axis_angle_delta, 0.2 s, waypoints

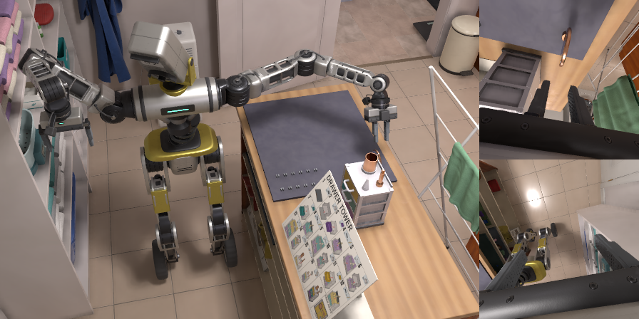R 322 -336 457, 0 0 -100, 0 -100 0, 110. L 231 735 184, 50 0 -87, 0 100 0, 31. Base. Camera 1493 -46 1547, -67 13 -73, 19 98 -1

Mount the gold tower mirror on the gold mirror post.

right position: 0.0 0.0 0.0
left position: 0.0 0.0 -3.1; rotation: 0.63 0.32 -0.71 0.1
base: 0.0 0.0 0.0
